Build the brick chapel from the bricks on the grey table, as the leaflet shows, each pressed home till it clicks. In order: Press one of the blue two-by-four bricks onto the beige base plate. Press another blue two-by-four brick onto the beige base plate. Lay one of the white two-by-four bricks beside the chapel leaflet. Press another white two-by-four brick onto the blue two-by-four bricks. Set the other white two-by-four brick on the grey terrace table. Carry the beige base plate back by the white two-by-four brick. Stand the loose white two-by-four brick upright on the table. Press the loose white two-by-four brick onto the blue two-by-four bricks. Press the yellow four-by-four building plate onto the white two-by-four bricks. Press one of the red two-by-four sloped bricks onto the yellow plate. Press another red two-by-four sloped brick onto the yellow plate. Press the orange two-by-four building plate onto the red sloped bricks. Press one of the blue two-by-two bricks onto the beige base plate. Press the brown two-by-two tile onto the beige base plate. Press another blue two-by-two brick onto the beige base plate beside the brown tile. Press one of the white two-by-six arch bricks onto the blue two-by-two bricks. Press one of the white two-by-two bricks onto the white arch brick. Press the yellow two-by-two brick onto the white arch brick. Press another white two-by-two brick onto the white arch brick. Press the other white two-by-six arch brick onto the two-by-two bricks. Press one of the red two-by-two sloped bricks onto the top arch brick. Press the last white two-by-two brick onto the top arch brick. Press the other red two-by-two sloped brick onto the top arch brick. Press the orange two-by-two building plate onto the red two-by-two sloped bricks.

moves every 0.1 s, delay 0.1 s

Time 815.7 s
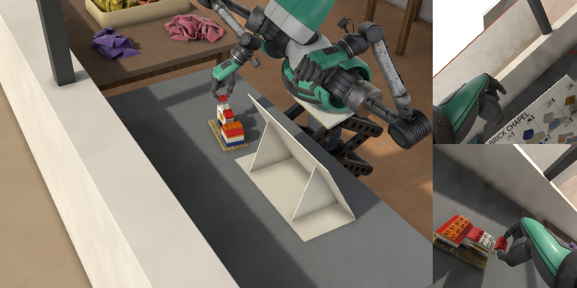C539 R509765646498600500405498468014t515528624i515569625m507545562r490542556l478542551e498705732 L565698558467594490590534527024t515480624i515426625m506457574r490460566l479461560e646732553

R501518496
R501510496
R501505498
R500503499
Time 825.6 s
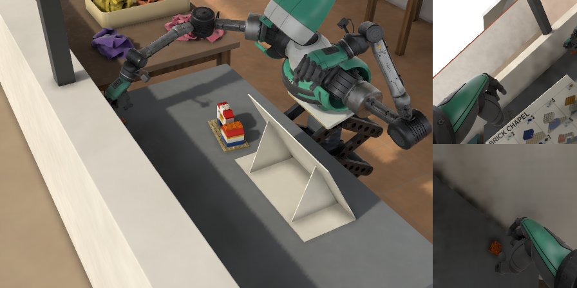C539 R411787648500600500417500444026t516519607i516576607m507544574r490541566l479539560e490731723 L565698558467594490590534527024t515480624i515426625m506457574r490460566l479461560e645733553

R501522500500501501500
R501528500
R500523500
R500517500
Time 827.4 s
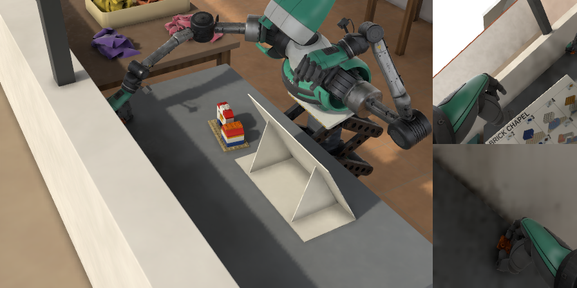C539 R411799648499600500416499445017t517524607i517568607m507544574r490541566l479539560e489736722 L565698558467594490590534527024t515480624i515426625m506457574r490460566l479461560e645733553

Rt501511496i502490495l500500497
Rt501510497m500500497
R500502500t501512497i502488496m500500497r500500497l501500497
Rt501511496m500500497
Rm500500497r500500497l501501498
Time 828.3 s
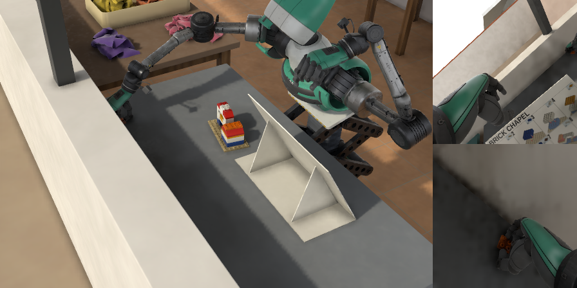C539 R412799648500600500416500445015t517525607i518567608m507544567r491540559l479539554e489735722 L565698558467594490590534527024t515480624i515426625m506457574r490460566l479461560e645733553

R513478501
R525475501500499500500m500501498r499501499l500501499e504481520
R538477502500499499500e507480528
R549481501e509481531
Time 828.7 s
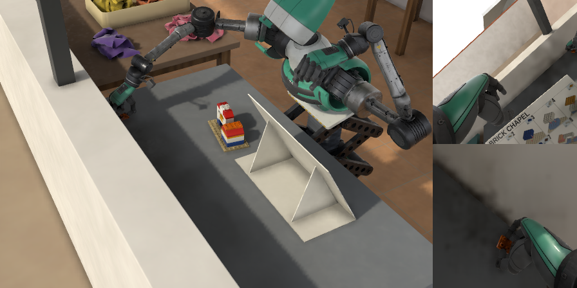C539 R417791648499600500417499444015t518525607i518567608m507544564r490541557l479540552e490731728 L565698558467594490590534527024t515480624i515426625m506457574r490460566l479461560e645733553

R557486501500502499500r500501499l500501499
R562488500500505499500
R564490499500509499500
R564492498501512500500
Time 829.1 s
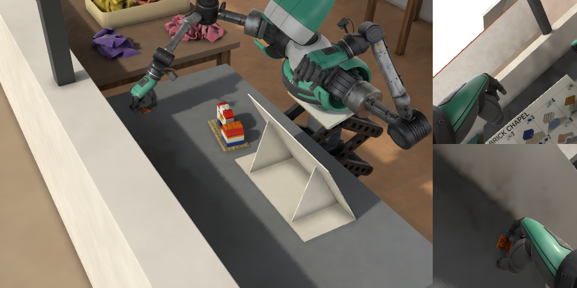C539 R439784649499600499416499446016t518525607i518567608m507545563r490542556l478541551e494724740 L565698558467594490590534527024t515480624i515426625m506457574r490460566l479461560e645733553

R563492496501515500500
R562489493501517499500
R560484489501517499500e497481480
R558479486501514499500e498477473
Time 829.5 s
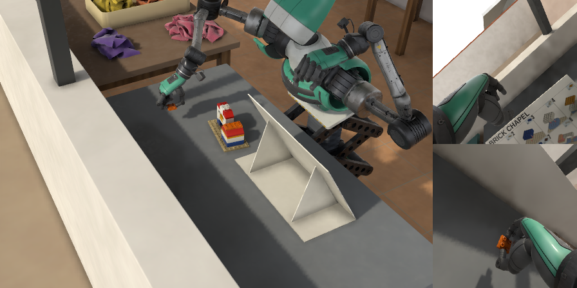C539 R464780648499600500407499464016t518525607i518567608m507545563r490542556l478541551e496721742 L565698558467594490590534527024t515480624i515426625m506457574r490460566l479461560e645733553

R556475484500509500500
R556475484501503500500
R557476485501497499500
R555481488501495499500
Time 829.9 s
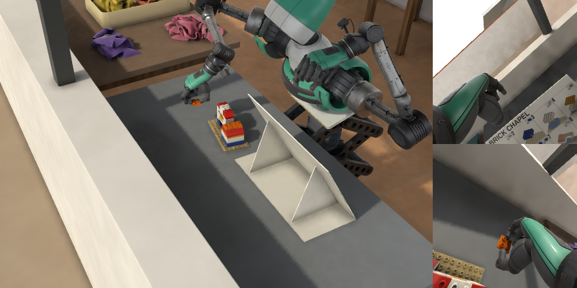C539 R487771642498600499403498477016t518525607i518567608m507545563r490542556l478541551e495712731 L565698558467594490590534527024t515480624i515426625m506457574r490460566l479461560e646733553

R550488491500494499500
R540497493500495499500
R527505496500496499500e502494486
R515508498
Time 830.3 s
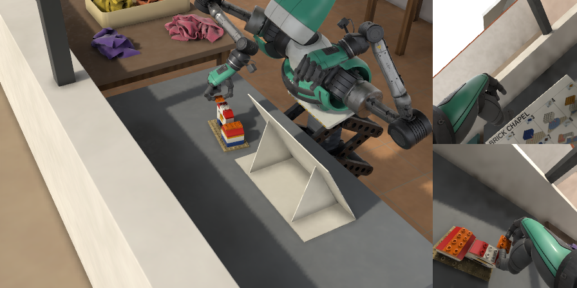C539 R507765638499600500405498470016t518525607i518567608m507545563r490542556l478541551e496707723 L565698558467594490590534527024t515480624i515426625m506457574r490460566l479461560e646732553

R507507499
R502505500
hold
R500501500
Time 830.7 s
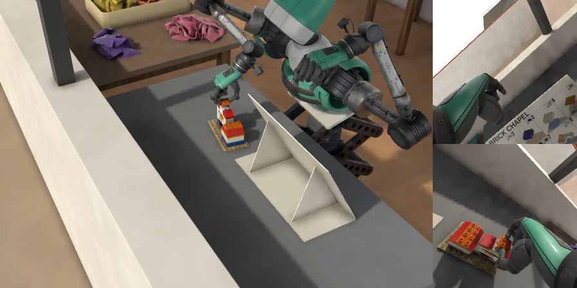C539 R511768637499600500405499468016t518525607i518567608m507545563r490542556l478541551e496706721 L565698558467594490590534527024t515480624i515426625m506457574r490460566l479461560e645733553

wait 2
R500508501499498500500
R500514502498496500500
R499513502
R499508501
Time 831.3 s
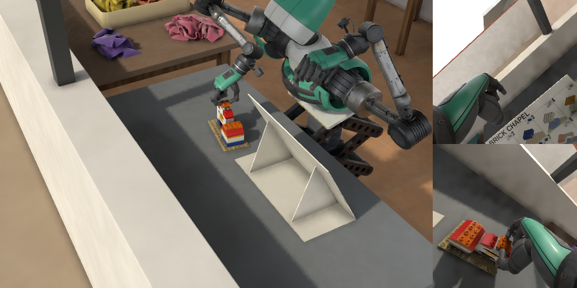C539 R511770638499600498406499466016t518525607i518567608m507545563r490542556l478541551e496707722 L565698558467594490590534527024t515480624i515426625m506457574r490460566l479461560e646733553

R499503501
R500502502
R499502500
R498502497
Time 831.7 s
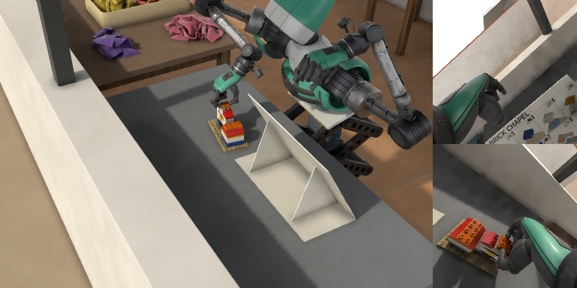C539 R511772638499600498406499465016t518525607i518567608m507545563r490542556l478541551e495708723 L565698558467594490590535527024t515480624i515426625m506457574r490460566l479461560e646733553

R501502496
R504502498
R505502502
R503502505
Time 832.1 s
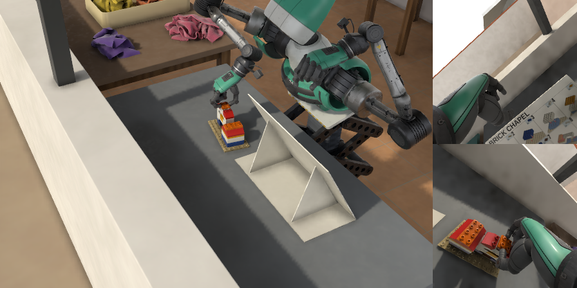C539 R511772637499600498406499465016t518525607i517567608m507545563r490542556l478541551e495708721 L565698558467594490590534527024t515480624i515426625m506457574r490460566l479461560e646733553

R498502505
R494502502
R496502499
R501502497
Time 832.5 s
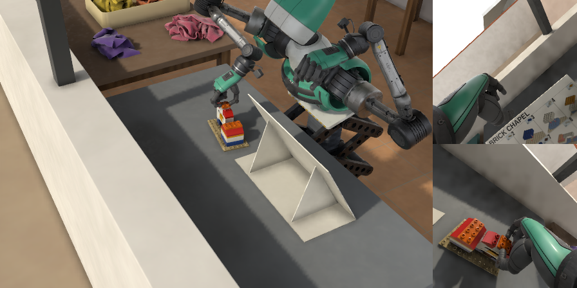C539 R511772638499600498406498465016t518525607i517567608m507545563r490542556l478541551e495709723 L565698558467594490590534527024t515480624i515426625m506457574r490460566l479461560e646733553

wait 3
R501501500t500508497i502490496
R501500500t500503499i500496499
Rt500499500i500501500
R500499500t500498500
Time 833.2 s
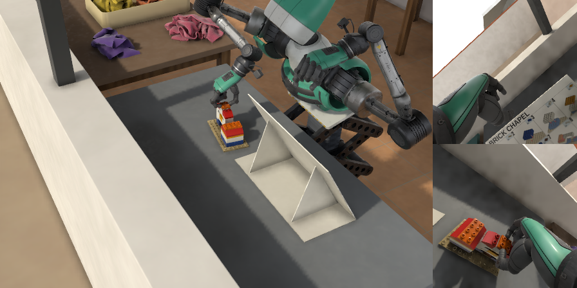C539 R511772638499600498406499465016t518525607i518567608m507545563r490542556l478541551e495709722 L565698558467594490590534527024t515480624i515426625m506457574r490460566l479461560e646733553

R500497500t500497500i500502500
R500494500t499503499i500497499m500499511r500498510l501498509
R500492500501500500500t500508497i501493497m500499509r500498508l501498507
R499492500502500499500t501513496i502489495m500500504r500499504l500499503
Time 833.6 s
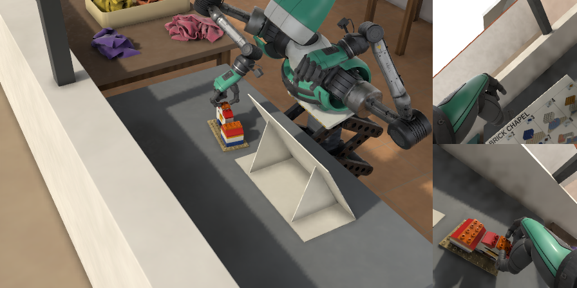C539 R511771638499600498406499465018t518523607i517568608m507544565r490542558l479541552e495708722 L565698558467594490590534527024t515480624i515426625m506457574r490460566l479461560e645733553

R499495500t500502501i500497501m499500504r500500503l500500503
Rt500500502l500500502
Rm500500504
Rt500498500i500499500
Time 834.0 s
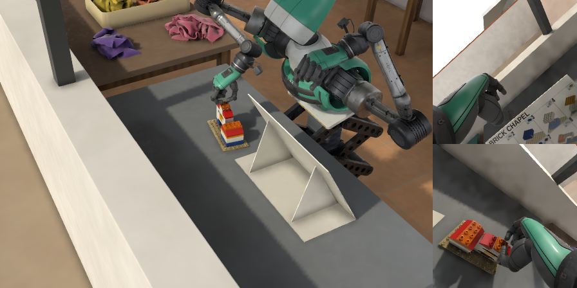C539 R511768638500600500406500465007t518531606i518562607m506543573r490540565l479539559e496707723 L565698558467594490590534527024t515480624i515426625m506457574r490460566l479461560e645733553

Rt500503498i501493497m500500498r500500499l500500499
Rt500502500i500499500m499500500r500500501l500500501
Rt500505499i500497499m500500499r500500499l500500499
Rt501506499i501497499m500500498r500500498l500500498
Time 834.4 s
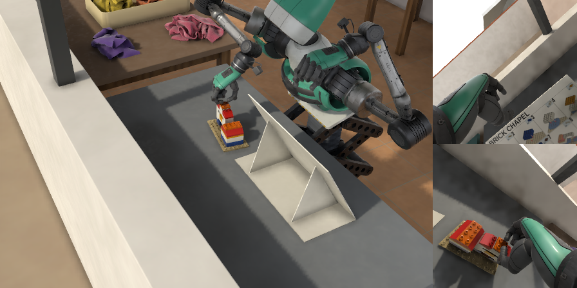C539 R511768638500600500406500465004t518532605i518559606m506543573r490540565l479539559e496707723 L565698558467594490590534527024t515480624i515426625m506457574r490460566l479461560e645733553

R500503500t500504499i500497499m500500499r500500498l500500499
R500506500t500499500i500502500m500500501r500500501
R500509501t500495502i499505502l500500502
R500510501i499505502
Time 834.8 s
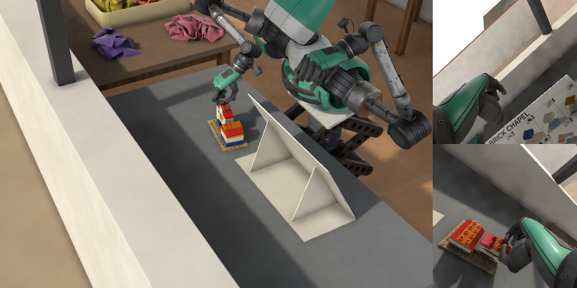C539 R511769638500600500406500465000t518536605i519558606m506543572r490540564l478539558e496708722 L565698558467594490590534527024t515480624i515426625m506457574r490460566l479461560e646733553

R500510500
R501511501t499497502i499504502m500500501
Rt499496502i499505503
R500509501i499506504
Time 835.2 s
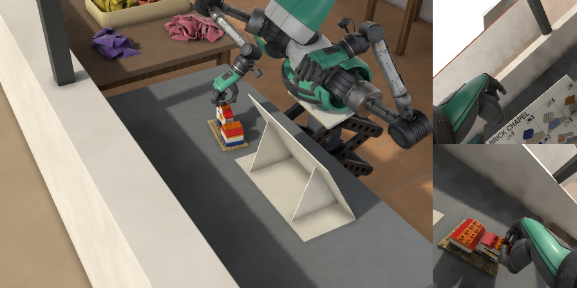C539 R511771638500600499406499465003t518534605i519560605m506543574r490540566l478539560e495709722 L565698558467594490590535527024t515480624i515426625m506457574r490460566l479461560e646733553

hold
Rt498495504i498507505
R501509501t498495504i498507506
R501514501t498494504i498508506
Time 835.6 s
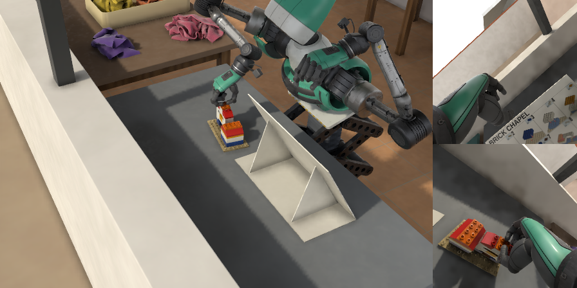C539 R511771638500600499406499465004t518533605i518560605m506543574r490540566l478539560e495709722 L565698558467594490590535527024t515480624i515426625m506457574r490460566l479461560e646733553

R501519501i498508506
R501520501i498509506
Rt500497503i499503504
Rt500502501i500498502m500500498r500500498l501500498
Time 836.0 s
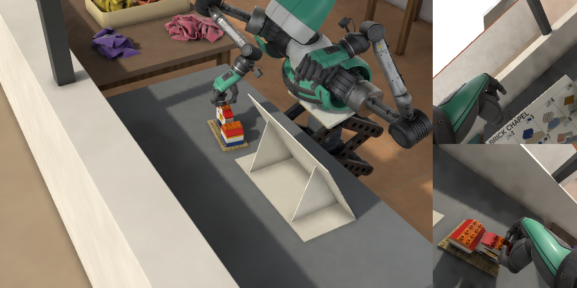C539 R511772638499600497406498465004t518533604i518561604m506543575r490540566l478539560e495709722 L566698559467594490590535527024t515480624i515426625m506457574r490460566l479461560e646733553

Rt501507500i501494500m500500497r500500497
R501517501t501509499i501492499m500500497l501501497
R500511500502500500500m500500497r500500497l501500497e500498496
R500505500501500500500i500495502m500500497r500500497
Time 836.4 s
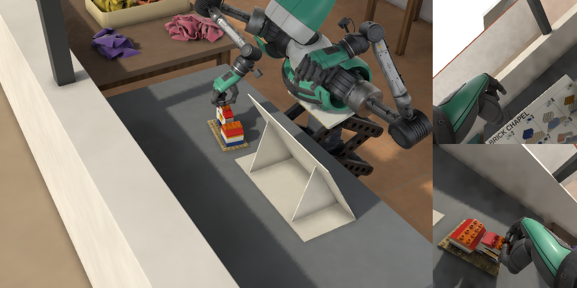C539 R511772638499600497406498465000t518538601i519557602m506543571r490540563l479540557e495709722 L565698558467594490590535527024t515480624i515426625m506457574r490460566l479461560e646733553

R502501500500499500500t500499503i500500504m500500497l500500498
R503500501t500497503i499503505m500500497r500500497l500500498
R502500501t499492504i498509505m500500502r500500502l500500502
Rt499491504i498510505m500500503
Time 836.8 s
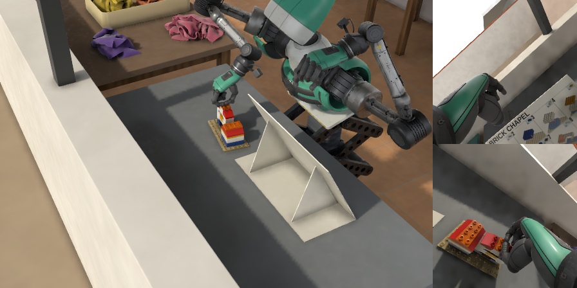C539 R511771638499600497406498465000t519539603i519555604m506543568r490540560l479540554e495708723 L565698558467594490590534527024t515480624i515426625m506457574r490460566l479461560e645733553

R500501500t498487503i497515505
Rt498487503i497513504m500500502r500500502l500500502
Rt498488503i499506501m500500503r500500502l500500502
Rt499491502i501498499
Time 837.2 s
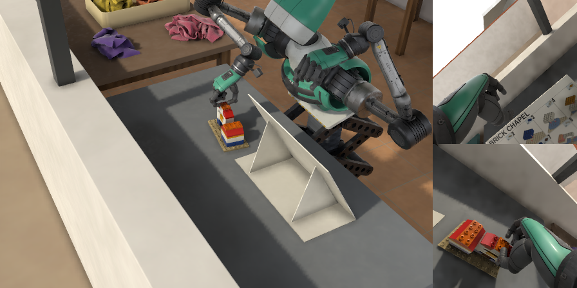C539 R511771638499600497406498465015t517527606i517571609m506543572r491540563l479539558e495708723 L565698558467594490590534527024t515480624i515426625m506457574r490460566l479461560e646733553

Rt500495502r500500502l500500502
Rt501503499l500500501
Rt501506499i500498499
hold
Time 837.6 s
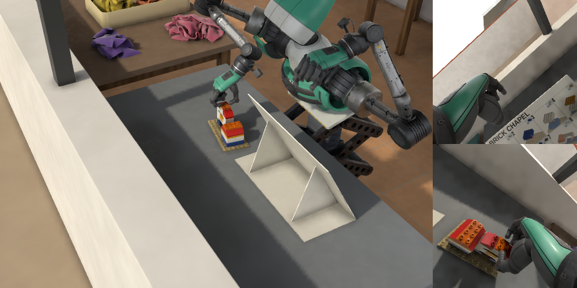C539 R511771638499600497406498465018t517522607i518567608m506543574r491540566l479539560e495708723 L565698558467594490590534527024t515480624i515426625m506457574r490460566l479461560e645733553

Rt500504499
hold
hold
R500498500
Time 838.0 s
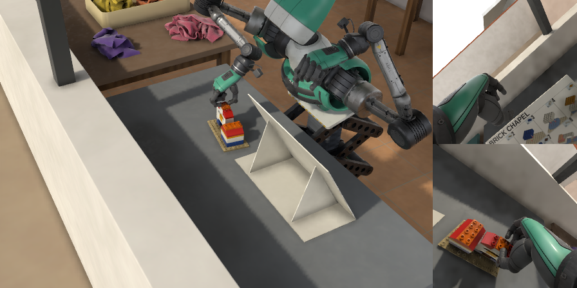C539 R511771638499600497406498465012t517527606i517566608m506543574r491540566l479539560e495708723 L565698558467594490590534527024t515480624i515426625m506457574r490460566l479461560e646732553

R500490500
R500483500
R500487500
hold
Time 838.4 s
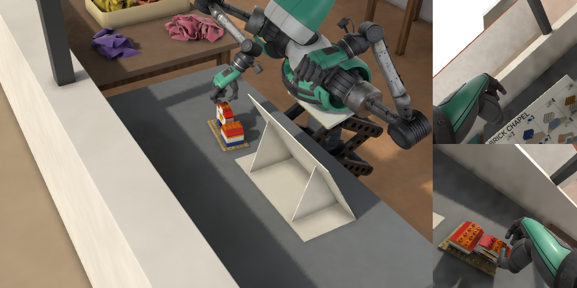C539 R511767638499600497406498465012t517528606i517566608m506543574r491540566l479539560e496707723 L565698558467594490590534527024t515480624i515426625m506457574r490460566l479461560e646733553

hold
hold
hold
R500492501 Lt500503500i500497500
R500483501t499496500i499504500 Lt500509500i500491500
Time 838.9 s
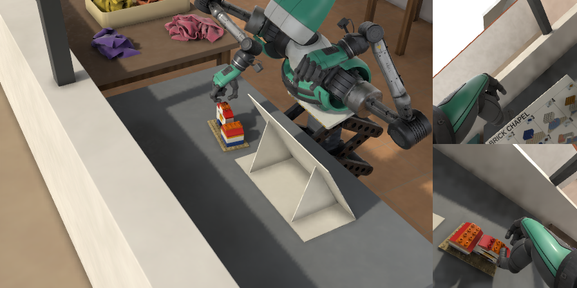C539 R511766638499600498406498465012t517528606i517566608m506543574r491540566l479539560e496706724 L565698558467594490590534527024t515480624i515426625m506457574r490460566l479461560e646733553

R498472505500501500500t499491501i499509500 Lt500514500i500486500
R494466511500502500500t498485505i498514504 Lt500515500i500485500
R486465525500503500500t498484512i498517513
R479469538500505500500t499485515i499514516e512501545
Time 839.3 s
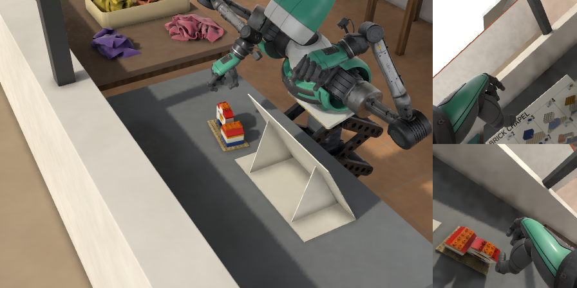C539 R509754641499600497406498466029t516517609i516577610m506543574r491540566l479539560e498704728 L565698558467594490590534527046t515494624i515411625m506456574r490460566l479461560e646733553

R475475548501506500500t500488513i500508512
R473479551501506500500t501493507i500505505
R472485552501507499500
R471489552501507499500
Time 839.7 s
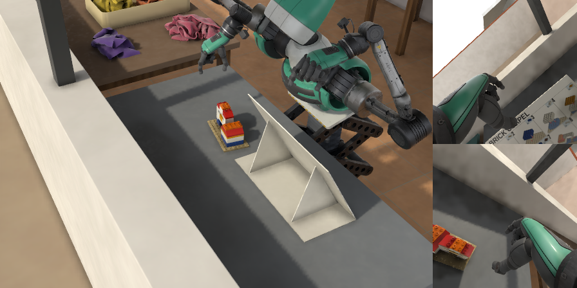C539 R498743660499600498403498474050t516502624i515591625m506543574r491540566l479539560e503707748 L565698558467594490590535527050t515498624i515408625m506456574r490460566l479461560e646733553

R471492553501507500500t499500500
R471495554501507500500
R471498554501507500500
R471500552502507500500
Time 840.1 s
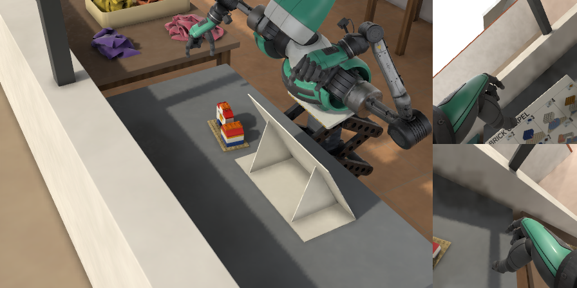C539 R487740682500600498401500484050t515502624i515592625m506543574r491540566l479539560e512719766 L565698558467594491590534527050t515498624i515408625m506456574r490460566l479461560e646733553

R475500545501506500500
R480501536501505500500
R486501525
R491501516501502500500
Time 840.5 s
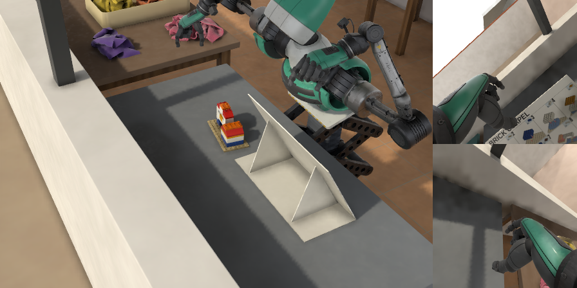C539 R477740700500600499400500492050t515502624i515592625m506543574r491540566l479539560e520728776 L565698558467594490590534527050t515498624i515408625m506456574r490460566l479461560e646733553

R496500508
hold
hold
hold
